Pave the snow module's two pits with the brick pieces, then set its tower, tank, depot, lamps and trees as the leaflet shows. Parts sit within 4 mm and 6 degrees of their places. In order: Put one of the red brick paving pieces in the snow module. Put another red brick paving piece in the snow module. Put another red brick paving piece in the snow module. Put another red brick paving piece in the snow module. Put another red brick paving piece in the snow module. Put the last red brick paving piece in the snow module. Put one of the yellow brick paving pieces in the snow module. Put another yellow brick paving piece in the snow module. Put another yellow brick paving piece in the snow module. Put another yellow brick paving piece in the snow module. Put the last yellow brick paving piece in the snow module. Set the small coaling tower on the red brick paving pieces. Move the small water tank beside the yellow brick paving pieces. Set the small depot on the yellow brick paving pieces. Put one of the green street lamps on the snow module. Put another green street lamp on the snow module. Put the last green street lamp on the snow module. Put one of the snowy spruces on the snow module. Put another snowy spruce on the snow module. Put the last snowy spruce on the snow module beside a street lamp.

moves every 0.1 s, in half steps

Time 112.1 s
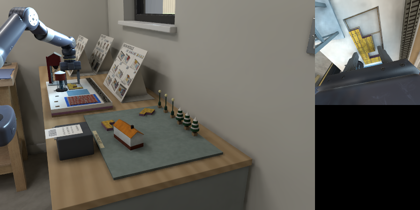C519 R378603622506599485591501541059e353509555

R566464463502512502500
R587474445504518501500
R591482434504522501500
R592486426504522501500
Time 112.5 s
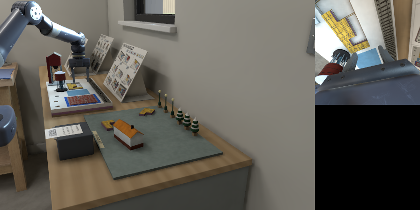C519 R396596611503599487596501529064e362502547

R591490422504522501500
R589492420504520499500
R588494418504520499500
R586496417504520499500
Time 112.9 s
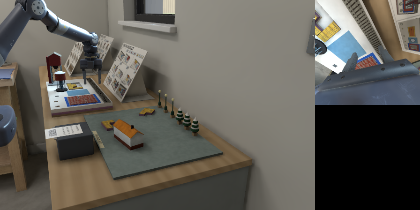C519 R416594594501600490599501513064e372497537

R586496417504518499500
R586498418504518499500
R591500420504518499500
R591500422504518499500
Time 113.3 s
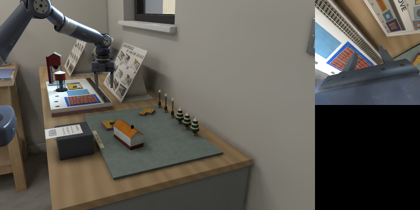C519 R435594576499600494600501499064e381496528

R593502421504518499500
R594504425504518499500
R596504427504518497500
R599506430504516497500
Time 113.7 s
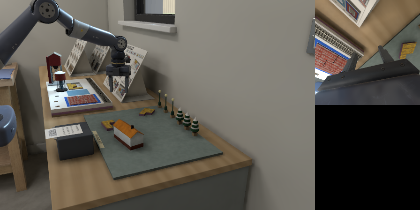C519 R457595560499600497599500484064e392501520

R600510436504514499500
R601514440502516500500
R598516447502514498500
R588518457502510498500
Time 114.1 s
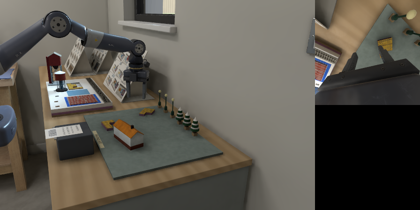C519 R479599547499600499596501474064e405514514

R573522468502508498500
R549522480
R528520489
R511510496
